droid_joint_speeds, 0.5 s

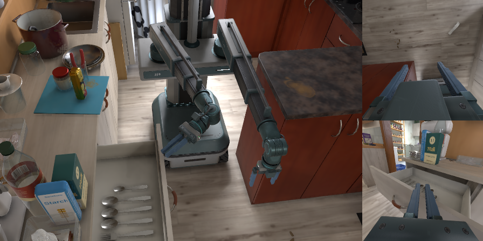R joints -15 93 80 -80 -70 -93, 739 -219 199, 56 -81 -16, -83 -56 0, 13. L joints 0 203 139 0 -90 0, 793 171 0, 0 0 -100, 0 -100 0, 80. Torso joints 409. Camera 1417 -270 1125, -66 10 -74, 13 99 2

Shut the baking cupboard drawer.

[0.02, 0.014, 0.015, 0.77, -0.09, -0.24, 0.84, 0.00, 0.000, 0.000, 0.00, 0.00, 0.00, 0.00, 0.000]
